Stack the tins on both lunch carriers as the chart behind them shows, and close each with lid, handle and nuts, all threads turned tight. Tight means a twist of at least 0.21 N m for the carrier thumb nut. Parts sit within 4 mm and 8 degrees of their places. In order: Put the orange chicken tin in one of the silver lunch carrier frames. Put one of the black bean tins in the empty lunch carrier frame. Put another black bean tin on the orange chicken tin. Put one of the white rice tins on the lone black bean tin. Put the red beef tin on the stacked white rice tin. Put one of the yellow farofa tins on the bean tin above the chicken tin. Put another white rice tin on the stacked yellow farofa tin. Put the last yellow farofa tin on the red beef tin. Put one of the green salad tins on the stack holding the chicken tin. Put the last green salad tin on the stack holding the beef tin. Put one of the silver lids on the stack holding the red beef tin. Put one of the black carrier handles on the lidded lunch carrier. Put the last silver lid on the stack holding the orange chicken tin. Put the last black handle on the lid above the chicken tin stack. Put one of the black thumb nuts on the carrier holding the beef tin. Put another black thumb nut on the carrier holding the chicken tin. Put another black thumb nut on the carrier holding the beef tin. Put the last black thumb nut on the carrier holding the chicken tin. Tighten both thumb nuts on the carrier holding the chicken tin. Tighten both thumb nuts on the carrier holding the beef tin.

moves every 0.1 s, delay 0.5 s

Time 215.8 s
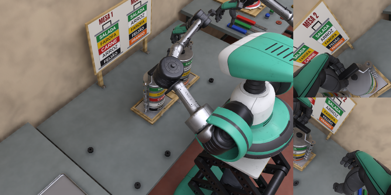C550 R606717556500600500423500564056t515511625i521582625m504582625r488583622l473584609e695709515 L551727527502600500570498429019t514472625i521437625m504439624r487440622l472441609e528686434

hold
L499499500
hold
hold
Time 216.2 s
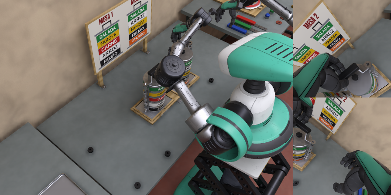C550 R606717557500600500423500564056t515511625i521582625m504582625r488583622l473584609e695709515 L551725528501600497571497429019t515472625i521437625m504439624r487440621l472441609e530685435

hold
L500500499
L500500499501500499500
L499500499501501498500
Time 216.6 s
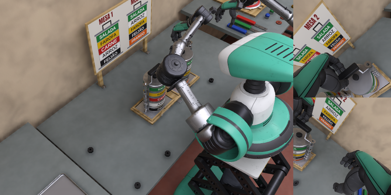C550 R606717556500600500423500564056t515511625i521582625m504582625r488583622l473584609e695709515 L551724528500600496571497429019t515472625i521437625m504439624r487440621l472441609e531684435

L499500499502501498500
L500501499502501498500
L500501499502501499500
L500501499501501499500
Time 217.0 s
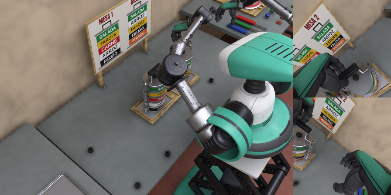C550 R606717557500600500423500564056t515511625i521582625m504582625r488583622l473584609e695709515 L551724528500600496571497429019t515472625i521437625m504439624r487440621l472441609e531684435

L499503499
L500505500
L500506500
L501504500
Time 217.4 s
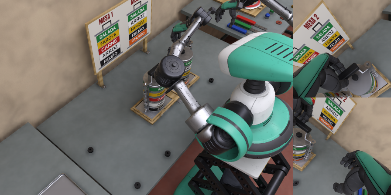C550 R606717557500600500423500564056t515511625i521582625m504582625r488583622l473584609e695709515 L551724527502600498570497429019t515472625i521437625m504439624r487440621l472441609e529685434

hold
hold
hold
L500500499
